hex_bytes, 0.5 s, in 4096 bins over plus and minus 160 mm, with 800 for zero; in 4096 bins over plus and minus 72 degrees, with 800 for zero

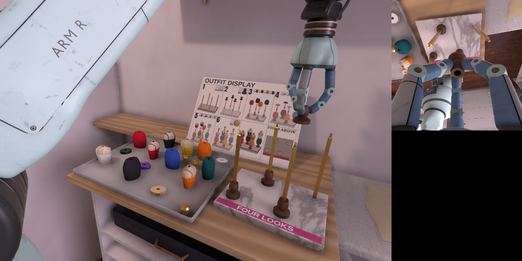R 257 123 498, -1 100 -3, 38 -2 -93, 19, tips 0 -16 147, 15 9 146, -17 9 146. Base. Camera 385, 1 36 93, 100 -3 0

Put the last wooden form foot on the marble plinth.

AC19C08858087F881CF7E800800800800800800800800800800800800
